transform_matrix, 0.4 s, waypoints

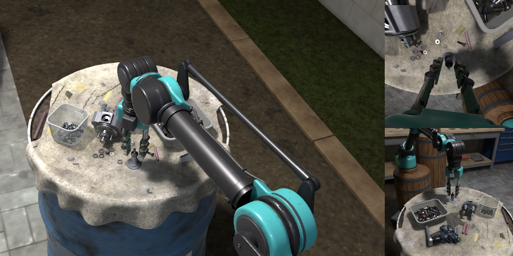R 716 633 56, 0 0 -100, 0 -100 0, 31. Camera -99 260 1009, 70 19 -69, 36 -93 11
matrix: 1.000 0.000 0.001 0.716 0.000 -1.000 0.003 0.633 0.001 -0.003 -1.000 0.056; gripper: 0.031

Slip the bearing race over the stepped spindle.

matrix: 1.000 -0.002 0.001 0.717 -0.002 -1.000 0.004 0.633 0.001 -0.004 -1.000 0.056; gripper: 0.017
